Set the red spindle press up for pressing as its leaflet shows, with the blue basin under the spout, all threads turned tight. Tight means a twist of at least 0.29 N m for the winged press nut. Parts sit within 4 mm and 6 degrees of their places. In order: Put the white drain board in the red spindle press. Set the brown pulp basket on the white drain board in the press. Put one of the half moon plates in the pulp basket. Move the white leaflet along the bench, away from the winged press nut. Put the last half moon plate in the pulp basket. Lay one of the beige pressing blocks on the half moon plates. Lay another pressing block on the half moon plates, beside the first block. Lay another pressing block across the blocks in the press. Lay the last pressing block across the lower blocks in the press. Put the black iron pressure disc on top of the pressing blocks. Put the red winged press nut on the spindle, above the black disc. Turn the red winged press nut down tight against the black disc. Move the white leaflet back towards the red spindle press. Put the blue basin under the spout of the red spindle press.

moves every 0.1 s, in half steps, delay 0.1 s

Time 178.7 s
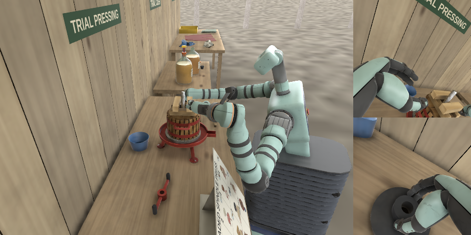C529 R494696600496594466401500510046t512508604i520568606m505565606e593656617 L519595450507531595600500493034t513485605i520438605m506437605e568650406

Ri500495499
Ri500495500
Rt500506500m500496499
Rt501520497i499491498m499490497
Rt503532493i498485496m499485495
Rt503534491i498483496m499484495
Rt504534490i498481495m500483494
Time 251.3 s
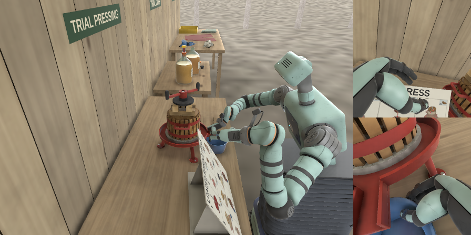C529 R542693531472560425424534556012t513525604i520548604m506551605e616669611 L537620436479550584597500524040t512487604i520435605m505435605e589669393

Rt500491500i500514501
Rm500506500
Rt500499500i499503500
hold
hold
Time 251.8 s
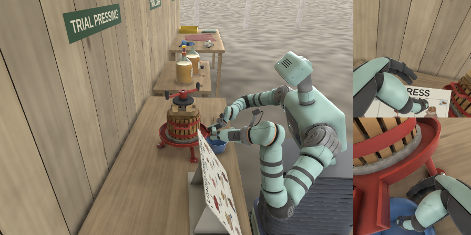C529 R542693531472560425424534556040t513513605i520565605m506566605e616669611 L537620436479550584597500524040t512487604i520435605m505435605e589669393

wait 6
R502494502 L504494498
R505488506 L503490494
R507476513 L504486485
R511462525 L505478475
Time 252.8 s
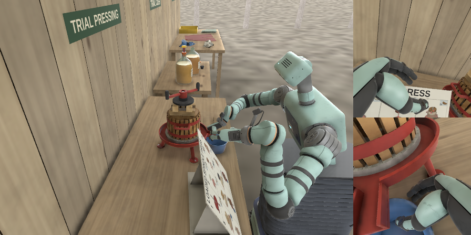C529 R543691532472560425424534555040t513513605i520565605m506566605e616669611 L538619435479550584597500524040t512487604i520434605m505435605e589668392

R520454534502500500500 L507474469
R531448543 L507470467
R543450550 L507472469e499480490
R556458554 L507474473e497484494
